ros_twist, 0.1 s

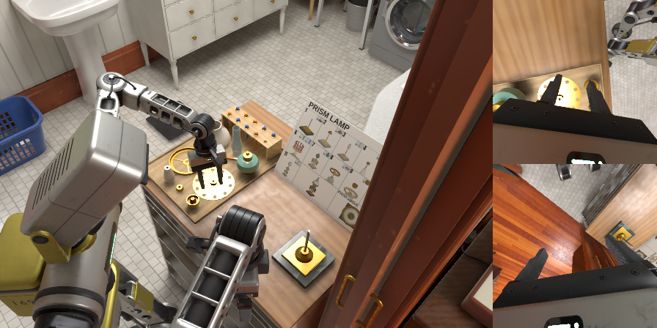R 388 -110 399, 0 0 -100, 0 100 0, 110. L 307 365 136, 6 -22 -97, -96 -27 0, 48. Base. Camera 378 -453 1151, 3 66 -75, 100 -5 0

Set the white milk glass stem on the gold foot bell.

right_twist: {linear: {x: 0.000, y: 0.000, z: 0.000}, angular: {x: 0.00, y: 0.00, z: 0.00}}
right_gripper: {position: 0.110}
left_twist: {linear: {x: -0.219, y: 0.171, z: -0.060}, angular: {x: 0.32, y: 0.09, z: 0.00}}
left_gripper: {position: 0.048}
cmd_vel: {linear: {x: 0.000, y: 0.000}, angular: {z: 0.00}}
